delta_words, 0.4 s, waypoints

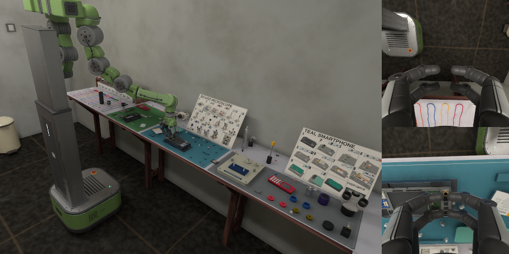R -88 771 1386, 1 100 2, -76 0 65, 5, tips 18 -10 131, 18 11 131, -18 10 130, -18 -10 130. L -1130 707 1899, 0 100 0, -77 0 64, 18, tips 19 17 131, 18 -17 131, -18 -17 131, -18 17 131. Base. Camera 807, 3 45 89, 100 -7 0

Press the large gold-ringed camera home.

R left 1 down 5 close 5t500502499i500496499m500496499r500504499 L right 1 tipaway 0 open 1t500501501i500500500m500500500r500501500 B500501500
